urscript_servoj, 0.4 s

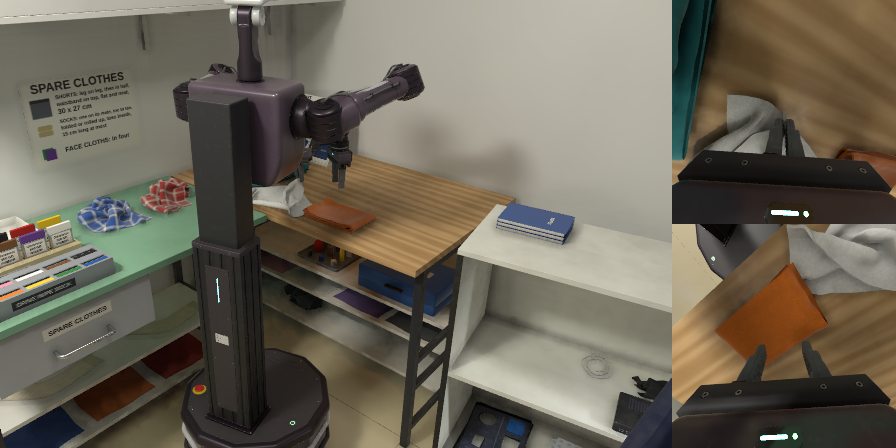R joints 109 32 -119 114 -66 7 35, 420 -118 932, 0 0 -100, 71 70 0, 51. L joints 94 21 -120 75 -56 16 -31, 558 107 856, -1 -14 -99, 4 -99 14, 4. Torso joints 751. Base. Camera -1292 -853 1661, 83 36 -43, 41 -91 2
servoj([1.8944, 0.5575, -2.0729, 1.9863, -1.1601, 0.1173, 0.6067]) # right
rq_move(137) # right
servoj([1.6406, 0.3731, -2.0963, 1.3043, -0.9821, 0.2724, -0.5439]) # left
rq_move(245) # left
set_torso([0.751])
set_base([0.000, 0.000, 0.0000])

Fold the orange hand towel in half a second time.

servoj([1.8924, 0.5552, -2.0734, 1.9837, -1.1592, 0.1164, 0.6063]) # right
servoj([1.6983, 0.4091, -2.0374, 1.3924, -1.1013, 0.2424, -0.3405]) # left
rq_move(250) # left
